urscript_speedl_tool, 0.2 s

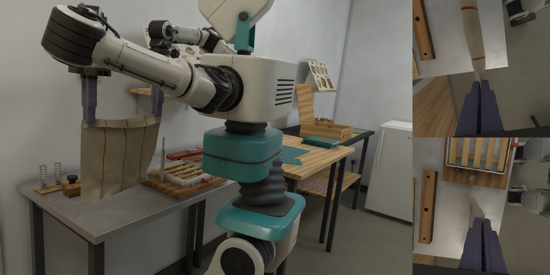R -152 152 1040, 0 100 -1, 77 0 -63, 2. L -307 154 853, -1 100 1, 77 1 -63, 2. Base. Camera 450, 2 21 98, 100 -7 0

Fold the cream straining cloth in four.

speedl(in_tool([0.000, 0.144, -0.051, 0.00, 0.00, 0.00]), a=5) # right
rq_move(253) # right
speedl(in_tool([0.001, 0.140, -0.054, 0.00, 0.00, 0.00]), a=5) # left
rq_move(255) # left
set_base([0.000, 0.000, 0.00])
